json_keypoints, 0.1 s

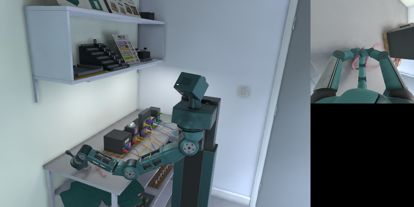R 138 -625 878, -72 -29 -63, -61 69 39, 5, tips 0 -12 152, 5 3 149, -12 7 152. Base. Camera 1093 249 1671, -88 -38 -30, -41 91 4
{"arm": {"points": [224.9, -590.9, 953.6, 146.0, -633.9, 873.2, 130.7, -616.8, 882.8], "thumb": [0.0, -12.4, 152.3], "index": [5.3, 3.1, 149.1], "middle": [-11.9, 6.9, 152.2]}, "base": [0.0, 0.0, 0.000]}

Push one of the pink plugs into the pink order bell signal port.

{"arm": {"points": [224.9, -591.4, 974.8, 144.5, -632.4, 895.1, 132.2, -618.7, 903.0], "thumb": [0.0, -8.6, 150.8], "index": [7.3, 4.2, 150.2], "middle": [-6.9, 4.1, 149.8]}, "base": [-0.1, 0.0, 0.000]}
